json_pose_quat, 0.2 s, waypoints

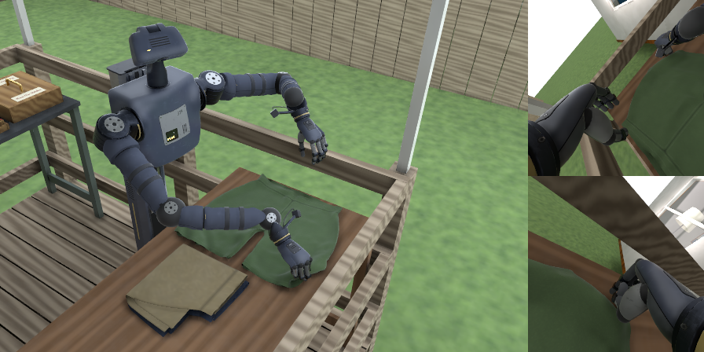R 737 -44 35, 25 -4 -97, 96 -12 26, 0, tips 21 44 80, 18 48 125, 6 44 75, -10 40 66, -22 38 60. L 516 272 245, 9 -2 -100, -97 25 -9, 50, tips 15 -14 124, 21 -79 125, 4 -80 126, -12 -80 122, -27 -81 109. Base. Camera 1308 -970 1224, -51 63 -59, 77 64 2
{"right": {"position": [0.737, -0.044, 0.035], "rotation": [0.099, 0.745, 0.655, 0.084], "gripper": 0.000, "thumb": [0.021, 0.044, 0.080], "index": [0.018, 0.048, 0.125], "middle": [0.006, 0.044, 0.075], "ring": [-0.010, 0.040, 0.066], "little": [-0.022, 0.038, 0.060]}, "left": {"position": [0.516, 0.272, 0.245], "rotation": [0.026, -0.613, 0.789, -0.036], "gripper": 0.050, "thumb": [0.015, -0.014, 0.124], "index": [0.021, -0.079, 0.125], "middle": [0.004, -0.080, 0.126], "ring": [-0.012, -0.080, 0.122], "little": [-0.027, -0.081, 0.109]}, "base": [0.000, 0.000, 0.000]}

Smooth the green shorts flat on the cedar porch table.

{"right": {"position": [0.738, -0.044, 0.033], "index": [0.017, 0.048, 0.125], "middle": [0.006, 0.043, 0.074], "ring": [-0.010, 0.041, 0.066]}, "left": {"middle": [0.004, -0.079, 0.126]}}
